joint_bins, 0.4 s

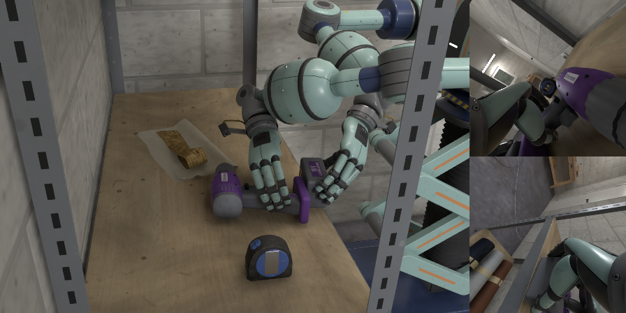R joints 95 -6 -103 97 36 -59 29, 494 227 37, 67 -9 -73, 14 99 1, 95, tips 15 -8 124, 22 103 125, 5 101 126, -12 102 122. L joints 99 16 -120 70 69 -116 114, 604 273 31, -25 44 -86, -30 -88 -36, 37, tips 14 -17 124, 22 -68 125, 4 -72 125, -12 -76 122. Torso joints 121. Camera 803 1014 534, -15 -87 -47, -99 16 0

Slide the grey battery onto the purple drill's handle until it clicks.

115 126 137 119 124 126 114 212 128 128 128 128 128 128 128 128 128 128 128 128 127 128 128 128 128 128 128 59 128 128 128 128 128 128 128 128 128 128 128 128 129
